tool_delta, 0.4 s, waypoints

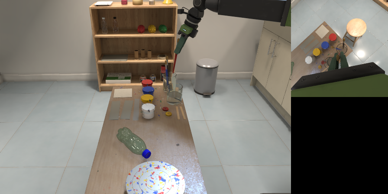R 158 401 1181, -34 93 16, 50 4 86, 9. Camera 644, -1 49 87, 100 1 0

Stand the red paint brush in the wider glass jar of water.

R432407482495496507497
